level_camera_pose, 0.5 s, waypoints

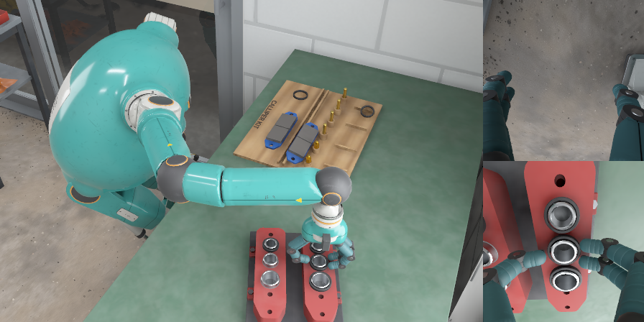R 163 908 659, 0 100 0, 100 0 -6, 38, tips 0 -29 128, 12 27 131, -12 26 131. L -270 1594 1611, 0 100 0, 7 0 -100, 126, tips 0 75 145, 12 -74 147, -12 -74 147. Base. Camera 1812, 0 68 73, 100 0 0
R541727415500600500600500494038t500500500i500500500m500500500 L433899653500600500507500400126t500500500i500500500m500500500 B500500500

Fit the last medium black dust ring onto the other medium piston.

R546719428502600503600498494046t500497501i500504500m500506500 L432899653
